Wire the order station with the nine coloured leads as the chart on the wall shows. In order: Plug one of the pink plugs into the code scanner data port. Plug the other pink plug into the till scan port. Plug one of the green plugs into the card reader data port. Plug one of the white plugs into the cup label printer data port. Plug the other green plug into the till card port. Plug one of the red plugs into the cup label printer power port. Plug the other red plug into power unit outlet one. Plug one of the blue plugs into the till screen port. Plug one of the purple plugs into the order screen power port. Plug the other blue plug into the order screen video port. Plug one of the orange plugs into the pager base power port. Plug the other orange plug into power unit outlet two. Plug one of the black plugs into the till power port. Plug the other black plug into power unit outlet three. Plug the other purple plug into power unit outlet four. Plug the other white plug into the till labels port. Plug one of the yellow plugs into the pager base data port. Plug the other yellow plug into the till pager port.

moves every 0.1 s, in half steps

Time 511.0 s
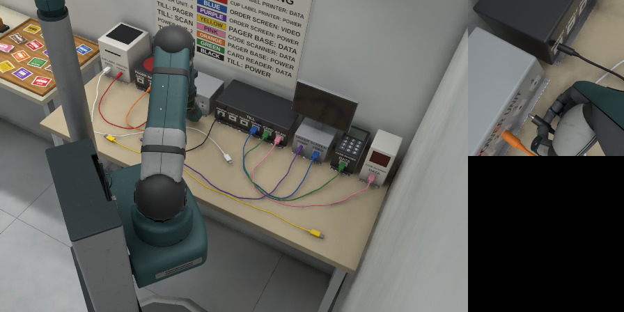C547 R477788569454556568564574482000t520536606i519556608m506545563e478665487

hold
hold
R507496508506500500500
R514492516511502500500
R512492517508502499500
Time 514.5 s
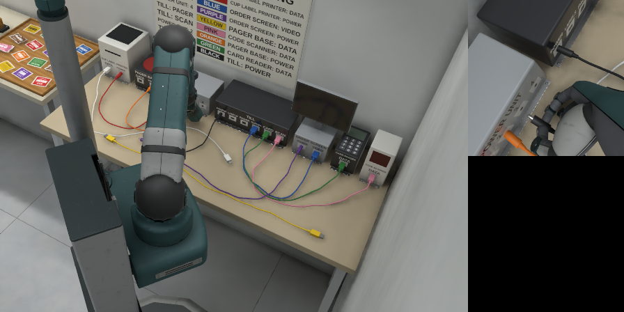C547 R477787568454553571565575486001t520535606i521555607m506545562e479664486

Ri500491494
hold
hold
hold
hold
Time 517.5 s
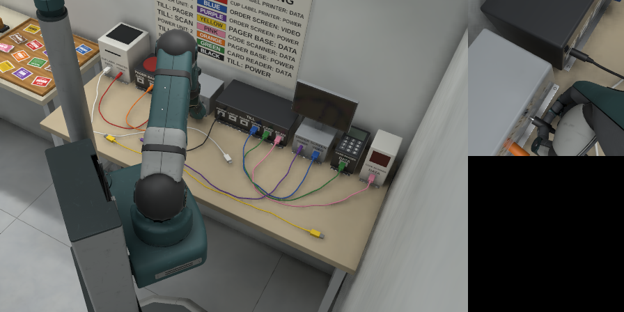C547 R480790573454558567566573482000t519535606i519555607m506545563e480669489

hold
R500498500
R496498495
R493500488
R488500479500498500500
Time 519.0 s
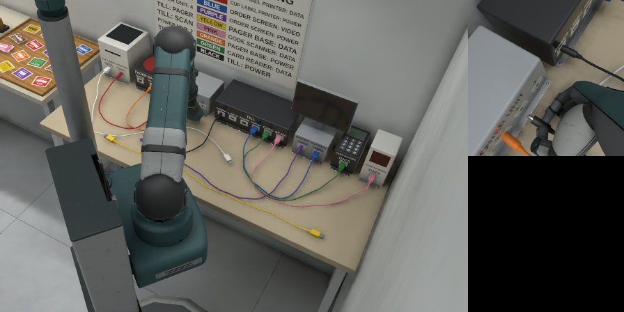C547 R478788569453558566566573483001t520535606i520556607m506545562e479665487

R506484511
R507490512
R509496512500502500500
R509498512
R505496509
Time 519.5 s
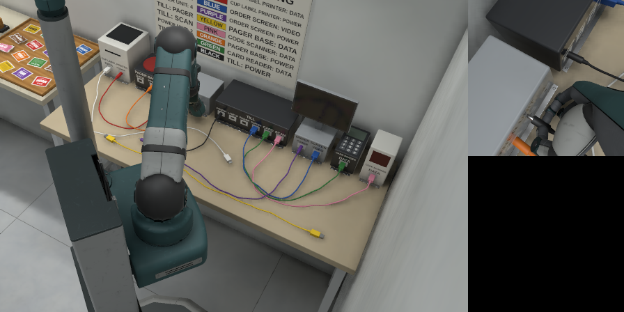C547 R480786573454557568565573482001t519535606i520555607m506545562e479665487

R502498506
R499500504t502510495i501490493m500500501
R499504504t502512494i501488492
R501504502t503514493i502486491
R503504501t503516492i502485489
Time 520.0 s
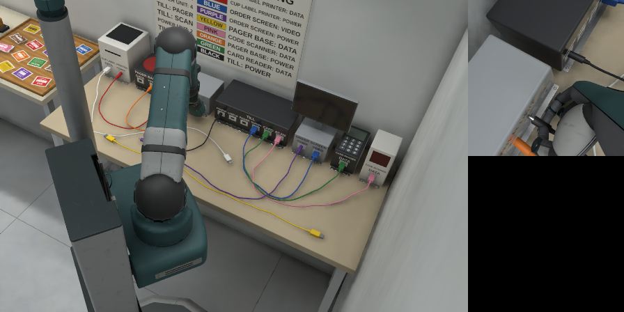C547 R480787573454557568565573482000t519535606i520555607m506545563e480666487

R504502501t503518490i503483488
R504498501
R504494501
R501494502i504483487
R498494505
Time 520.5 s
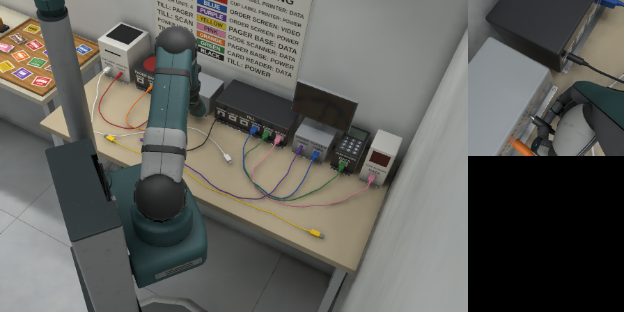C547 R480786573454557568566573482000t519535606i519555607m506545563e480665487

R498498505
R499502504
R502502506
R501500508
R501500508
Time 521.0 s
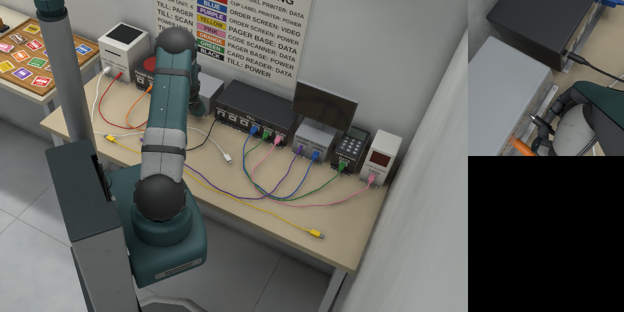C547 R480786573454557568566573482000t519536606i519555607m506545563e480666487

R503500508
hold
hold
R499498503
R496498499
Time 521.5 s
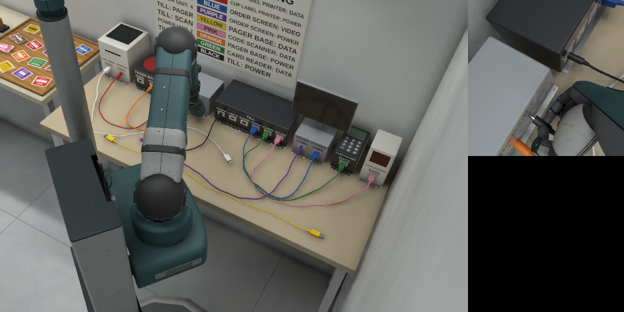C547 R480786573454557568566573482000t519535606i519555607m506545563e480666487

R492500490
R489500483500498500500
R486500478t501514493i503486490
R486500479498498501500t501510496i502489493m500500499
R491500488t501507498i502492495
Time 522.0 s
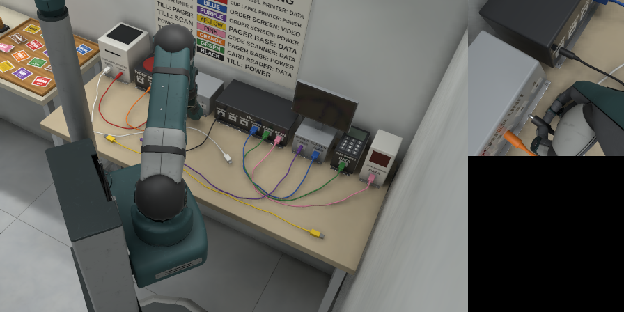C547 R478786569453557567566574483000t520535606i519555608m506545563e479664486

R496500495i501492494
Rt501507497
hold
hold
R503506509
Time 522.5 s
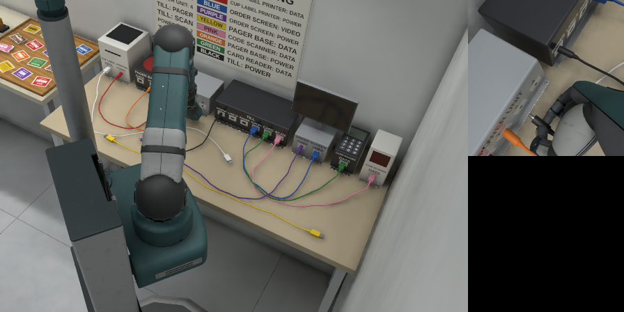C547 R477787568453558567566574483001t520535607i519556607m506545562e478663486

R507510514498502501500
R508512516
R507508512
R508504510
R507502508500502500500
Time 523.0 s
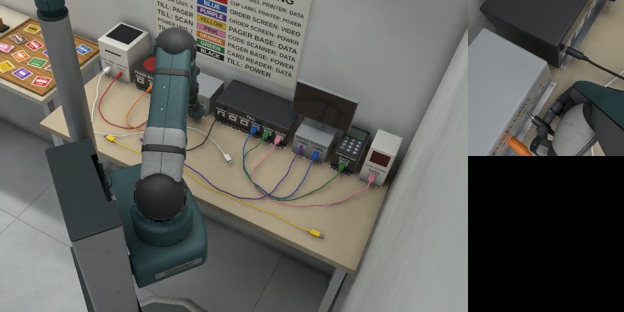C547 R479789572454558567565573481001t520535606i519556607m506545562e479667488

R507500508
R505498509
hold
Rt500510495i502490493m500500501
Rt501512494i503488492
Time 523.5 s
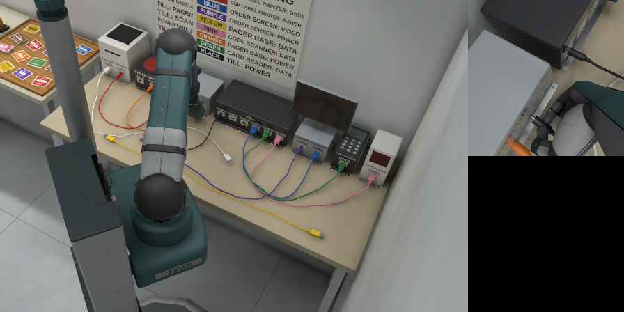C547 R480789573454558567565573481000t519535606i519556607m506545562e480668488

Rt501514493i503487491
R501498504t502515492i503485490
Rt502518490i504483488
R499498498i504483487
R496498495t502519490i504481487
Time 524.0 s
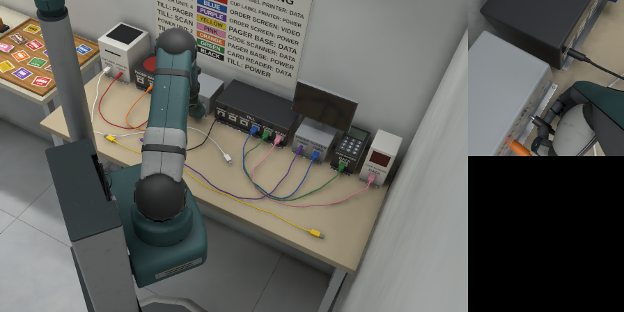C547 R480789573454558567565574481000t519536606i519556607m506545563e480667488

R495502493t502518490i504482487
R497504497t501514493i503486490m500500499
R499504503t501509496i502489493
R500502506t501508497i502490494
R503500508
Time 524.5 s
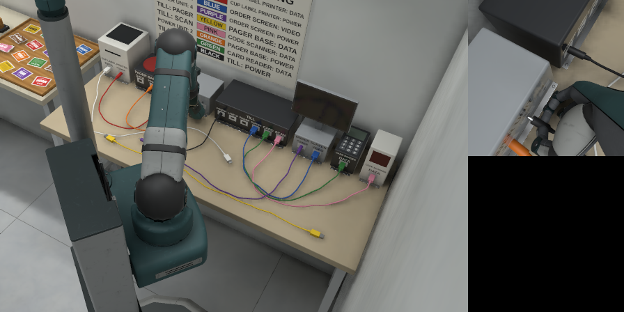C547 R479790573454558567565574481000t519535607i521556608m506545562e479668488

R504500505t501509496i499490493
R504500505t502510495i501489492m500500501
Rt503512494i501487491
Rt503514493i500485490
Rt504516491i504485489
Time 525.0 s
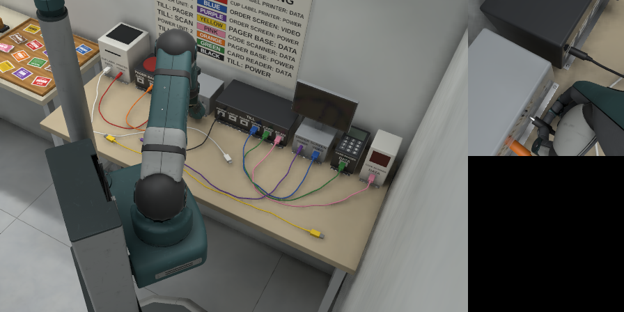C547 R480790573454558567565573481000t518535606i519555608m506545563e480668489

Rt504519489i504482487
R499498498t504520489i505482486
R497498492t503519489
R495498485
R493500481500498500500t502517490i504482487
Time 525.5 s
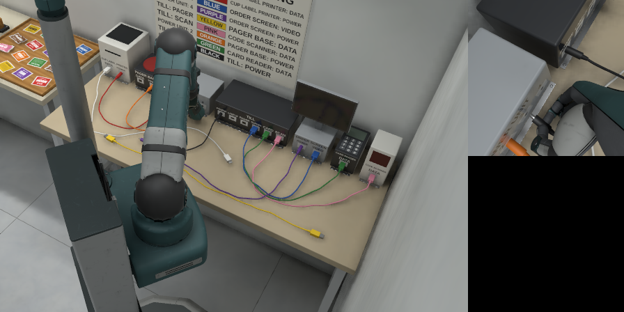C547 R479790571454558567565574481000t520536606i519556608m506545563e479667488

R495500487t501513493i503486490m500500499
R496500495t501509496i503489493
Rt501507497i502490494
hold
hold
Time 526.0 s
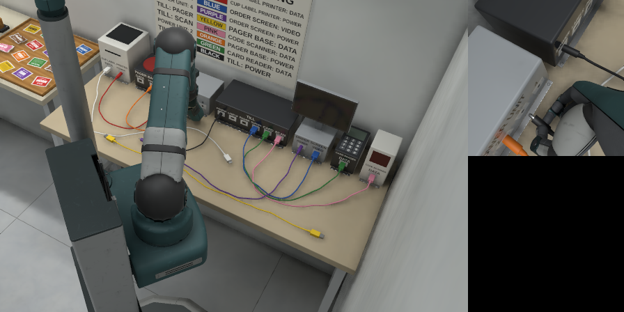C547 R478790570454558567565573481000t520535606i519556608m506545562e479667488

R500498500494498500500
R499496503485496499500
R499494503480494499500
R500494500480494499500
R499496498487496500500
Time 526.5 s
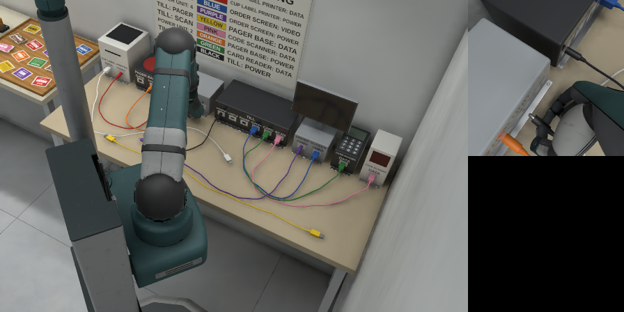C547 R478789570452567556567570474000t520535606i519556608m506545562e479667488

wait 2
R500500500500500500500
R502500499
hold
R502498499
hold
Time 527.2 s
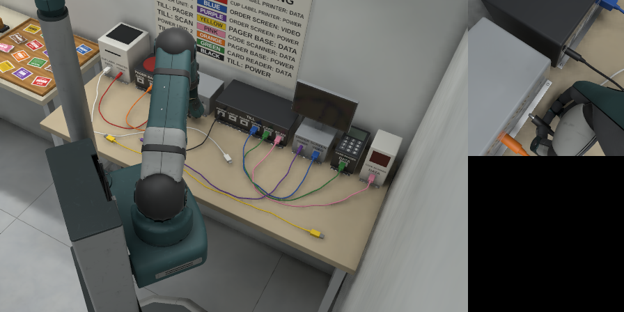C547 R478789570452568556567570474000t520535606i519556608m506545562e479667488

R502500499
hold
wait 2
R499500504
R501500508t500508496i502490493m500500501
R503500509
